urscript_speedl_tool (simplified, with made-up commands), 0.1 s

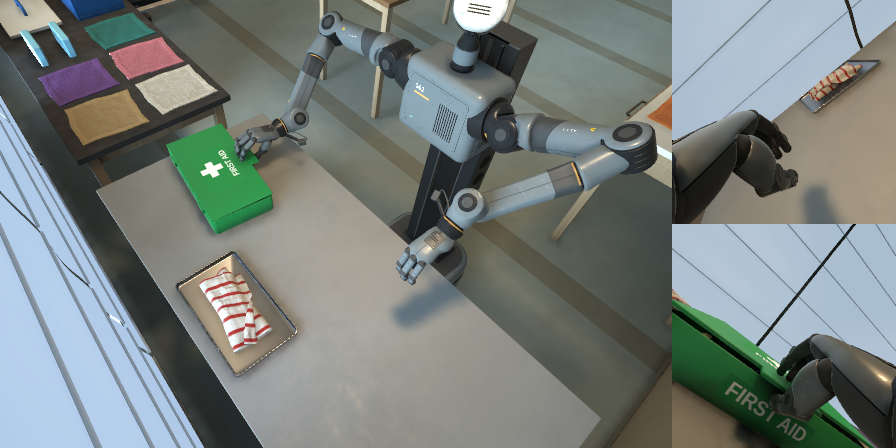R -276 1026 1059, -58 73 -37, -61 -69 -40, 29, tips 17 24 124, 26 69 124, 6 71 125, -15 70 121. L 215 923 562, -16 98 -12, 77 20 61, 26, tips 17 -26 123, 25 -68 124, 6 -68 124, -14 -68 121. Base. Camera 1106, 2 80 60, 100 -3 0

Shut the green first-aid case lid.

right: speedl(in_tool([-0.004, -0.005, 0.005, 0.00, 0.00, 0.00]), a=5)
right: rq_move(186)
right: set_thumb([0.000, 0.000, 0.000])
right: set_index([0.000, 0.000, 0.000])
right: set_middle([0.000, 0.000, 0.000])
right: set_ring([0.000, 0.000, 0.000])
left: speedl(in_tool([0.000, 0.000, 0.000, 0.00, 0.00, 0.00]), a=5)
left: rq_move(185)
left: set_thumb([0.000, 0.000, 0.000])
left: set_index([0.000, 0.000, 0.000])
left: set_middle([0.000, 0.000, 0.000])
left: set_ring([0.000, 0.000, 0.000])
set_base([0.000, 0.000, 0.00])
